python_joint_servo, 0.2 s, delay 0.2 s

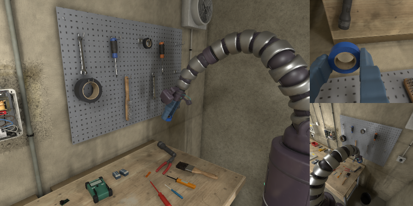R joints -15 12 14 21 -23 11 0, 707 47 238, 44 13 -89, -16 98 6, 60. Torso joints 340. Camera 21 874 595, 66 -71 -24, -73 -68 0
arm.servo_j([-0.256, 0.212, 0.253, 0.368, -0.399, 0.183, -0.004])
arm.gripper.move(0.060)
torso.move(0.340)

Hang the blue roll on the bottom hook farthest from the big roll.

arm.servo_j([-0.099, 0.153, 0.285, 0.410, -0.487, 0.136, -0.064])
arm.gripper.move(0.046)
